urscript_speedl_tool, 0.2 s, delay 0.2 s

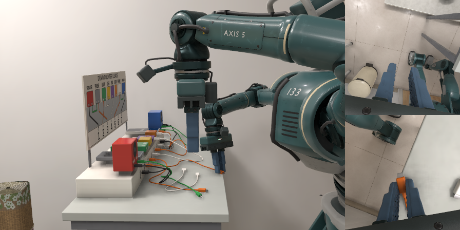R 157 378 1248, 10 98 -18, -87 0 -49, 12. L 34 150 663, 0 100 0, 9 0 100, 22. Base. Camera 392, 0 14 99, 100 3 0

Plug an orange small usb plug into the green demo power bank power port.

speedl(in_tool([0.017, 0.000, -0.083, -0.06, 0.00, 0.25]), a=5) # right
rq_move(255) # right
speedl(in_tool([0.000, 0.000, 0.000, 0.00, 0.00, 0.00]), a=5) # left
rq_move(205) # left
set_base([0.000, 0.000, 0.00])
